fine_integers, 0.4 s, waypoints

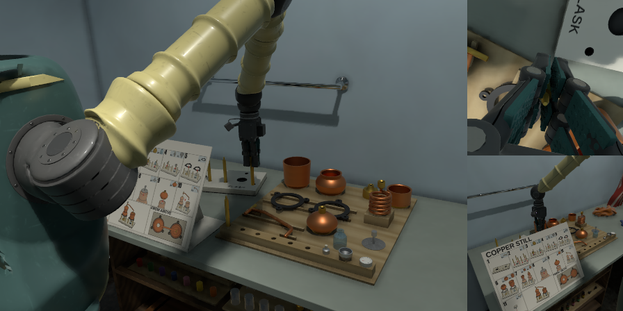R 797 -28 898, -2 -1 -100, 97 26 -2, 3. Camera -267 -781 1397, 74 58 -34, 60 -80 -6
79658,-2829,89848,-19086,-24867,274,344

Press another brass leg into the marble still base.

88834,5413,89265,-18505,-25353,167,0
